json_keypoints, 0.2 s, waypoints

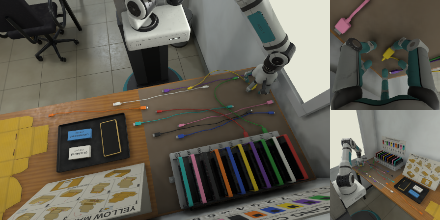R 453 504 840, -5 11 -99, -99 -10 4, 73, tips 0 -45 146, 43 -14 146, 26 36 146, -27 36 146, -42 -14 147. Base. Camera 808 -36 1599, -38 6 -92, 20 98 -2
{"arm": {"points": [458.3, 490.7, 959.2, 499.1, 509.2, 838.5, 406.2, 499.6, 841.8], "thumb": [0.0, -44.8, 146.5], "index": [43.1, -13.9, 146.4], "middle": [26.0, 35.8, 146.4], "ring": [-26.5, 36.4, 146.4], "little": [-42.5, -13.7, 146.9]}, "base": [0.0, 0.0, 0.000]}

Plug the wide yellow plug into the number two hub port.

{"arm": {"points": [458.0, 491.1, 962.8, 499.1, 509.9, 842.0, 405.4, 500.1, 845.4], "thumb": [0.0, -45.0, 147.0], "index": [42.7, -13.8, 146.5], "middle": [26.3, 36.0, 146.5], "ring": [-26.7, 36.4, 146.3], "little": [-43.5, -13.6, 146.5]}, "base": [-0.2, 0.0, 0.000]}
